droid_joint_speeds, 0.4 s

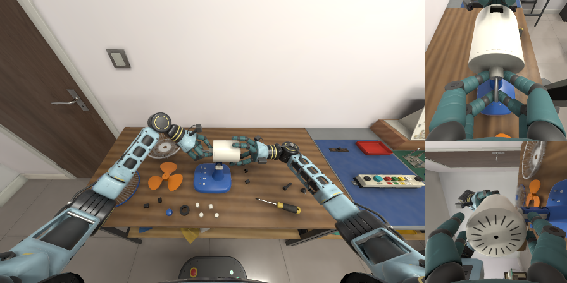R joints 27 34 -32 76 -47 72 -94, 499 -87 228, 2 100 0, 0 0 -100, 104, tips 18 -60 131, 19 60 131, -19 60 131, -19 -60 131. L joints 38 22 -33 91 75 -86 38, 501 23 218, -2 -70 -71, -100 3 0, 17, tips 19 17 130, 19 -16 130, -19 -5 126, -19 6 126. Torso joints 781. Base. Head 0 47. Camera 134 -1 681, 68 0 -73, 0 -100 0

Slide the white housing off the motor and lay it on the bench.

[0.00, 0.00, 0.00, 0.00, 0.00, 0.00, 0.00, 0.28, 0.000, 0.030, 0.000, 0.000, -0.029, 0.001, 0.000, -0.033, -0.001, 0.000, 0.030, -0.001, 0.00, 0.00, 0.00, 0.00, 0.00, 0.00, 0.00, 0.98, 0.000, 0.000, 0.000, 0.000, 0.000, 0.000, 0.000, 0.000, 0.000, 0.000, 0.000, 0.000, 0.000, 0.000, 0.000, 0.000, 0.00, 0.00]
